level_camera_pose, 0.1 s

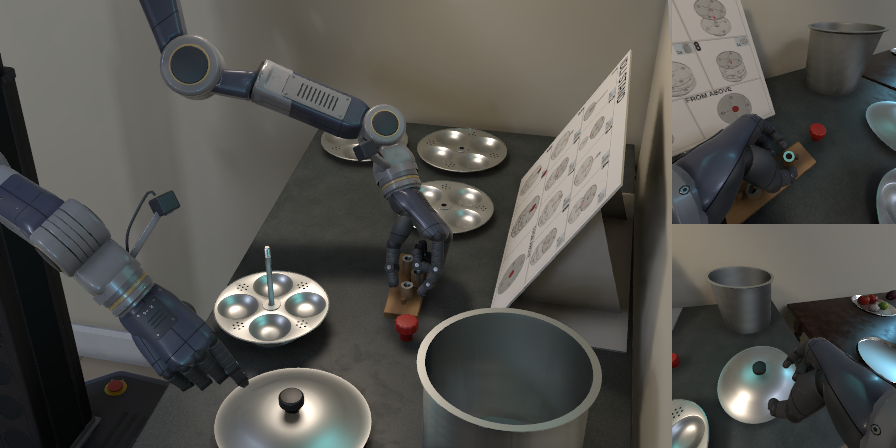R -153 772 864, 41 87 29, 59 0 -81, 34, tips 14 13 124, 15 81 125, 6 43 74, -10 40 66, -21 39 60. L 84 852 1121, -29 82 -50, -87 0 49, 17, tips 15 -25 124, 15 -70 125, 6 -44 74, -10 -40 66, -21 -39 59. Base. Camera 884, -1 55 83, 100 3 0
R462693466541587529559500419034t500500500i500500500m500500500r500500500l500500500 L521713530471582450413500549017t500500500i500500500m500500500r500500500l500500500 B500500500

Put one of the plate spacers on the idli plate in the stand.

Rr500500499 L521713530472582450413500549018t500501500i499499500
